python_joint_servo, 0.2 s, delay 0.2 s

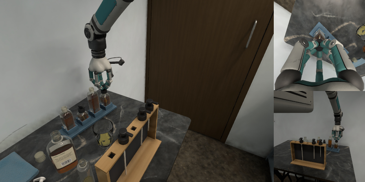R joints 5 80 47 0 53 -85, 759 -63 145, 0 0 -100, 19 98 0, 17, tips 0 -18 146, 16 -5 146, 10 13 147, -9 13 146, -15 -5 147. Torso joints 863. Base. Camera 221 346 518, 53 -67 -53, -78 -62 0
arm.servo_j([0.092, 1.399, 0.824, 0.003, 0.917, -1.477])
arm.gripper.move(0.017)
arm.move_thumb(0.000, -0.018, 0.146)
arm.move_index(0.016, -0.005, 0.146)
arm.move_middle(0.010, 0.013, 0.147)
arm.move_ring(-0.009, 0.013, 0.146)
arm.move_little(-0.015, -0.005, 0.147)
torso.move(0.863)
base.move(0.000, 0.000, 0.000)

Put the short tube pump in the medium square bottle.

arm.servo_j([0.095, 1.405, 0.819, 0.006, 0.910, -0.638])
arm.gripper.move(0.002)
arm.move_thumb(0.000, -0.011, 0.143)
arm.move_index(0.003, 0.001, 0.138)
arm.move_middle(0.004, 0.004, 0.142)
arm.move_ring(-0.002, 0.005, 0.140)
arm.move_little(0.000, -0.005, 0.139)
